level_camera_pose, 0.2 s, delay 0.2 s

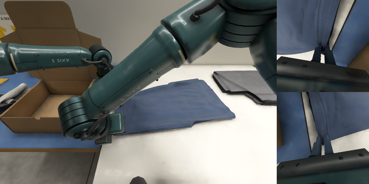R -78 359 253, 14 87 47, 98 -18 3, 9. L -89 359 410, 16 98 12, -99 17 -2, 11. Base. Head 0 38. Camera 1186, 0 61 79, 100 0 0
R480590313514587547598482503009 L478590352516598512401517498011 B500500500 E500500

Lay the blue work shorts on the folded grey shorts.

R480590313514587547598482503005 L479589352516598512401517498036 E500501
